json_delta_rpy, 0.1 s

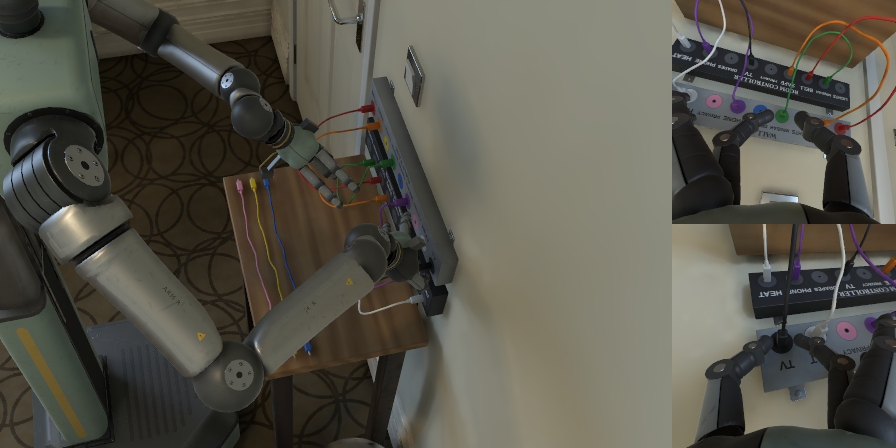R 647 -212 236, 56 23 -80, -15 97 17, 23, tips 0 -22 145, 23 99 133, 0 19 146, -23 96 134. L 535 40 268, 66 0 -75, -14 98 -12, 23, tips 0 21 145, 23 -102 129, 0 -19 147, -23 -103 129. Base. Camera 241 -971 1551, 17 55 -82, 97 -24 4

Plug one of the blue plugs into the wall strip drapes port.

{"right": {"position": {"x": -8.6, "y": -3.9, "z": 11.3}, "rotation": {"roll": 0.0, "pitch": -0.8, "yaw": -0.5}}, "left": {"position": {"x": -13.2, "y": 11.6, "z": -2.1}, "rotation": {"roll": 0.1, "pitch": 0.9, "yaw": 1.9}}}
